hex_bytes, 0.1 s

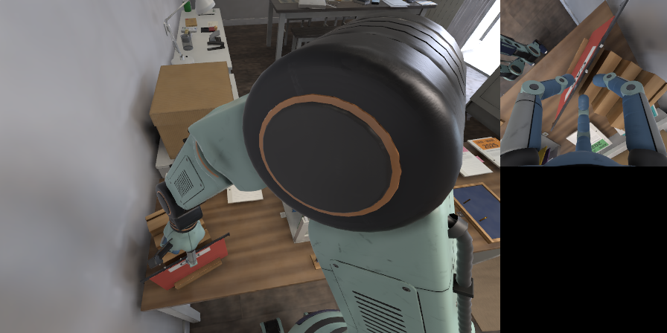R -176 595 196, -18 98 -10, -51 0 86, 32, tips 0 -24 147, 21 12 147, -21 12 147. Base. Camera 1538, 0 77 64, 100 0 0

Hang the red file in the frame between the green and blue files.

800800800800800800C54800800800800800800800800800800800800
